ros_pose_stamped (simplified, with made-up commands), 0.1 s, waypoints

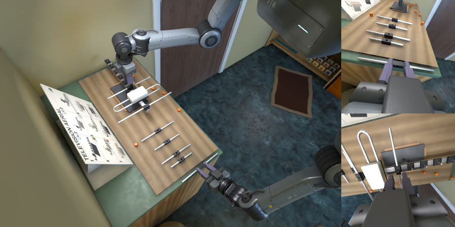R 507 -332 173, 0 0 -100, 21 -98 0, 24. L 347 158 20, 22 -86 -47, -97 -24 0, 32. Base. Camera 642 371 967, -25 -48 -84, -91 42 4
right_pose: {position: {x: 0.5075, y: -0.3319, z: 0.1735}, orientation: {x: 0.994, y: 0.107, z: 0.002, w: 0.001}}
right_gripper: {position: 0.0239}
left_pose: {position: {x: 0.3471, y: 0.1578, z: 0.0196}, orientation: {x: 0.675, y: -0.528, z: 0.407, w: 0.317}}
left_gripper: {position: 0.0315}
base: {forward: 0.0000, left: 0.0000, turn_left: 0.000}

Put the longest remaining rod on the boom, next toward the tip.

right_pose: {position: {x: 0.5075, y: -0.3319, z: 0.1735}, orientation: {x: 0.994, y: 0.111, z: 0.002, w: 0.001}}
left_pose: {position: {x: 0.3478, y: 0.1558, z: 0.0272}, orientation: {x: 0.677, y: -0.528, z: 0.405, w: 0.315}}
left_gripper: {position: 0.0256}
base: {forward: 0.0000, left: 0.0004, turn_left: -0.001}
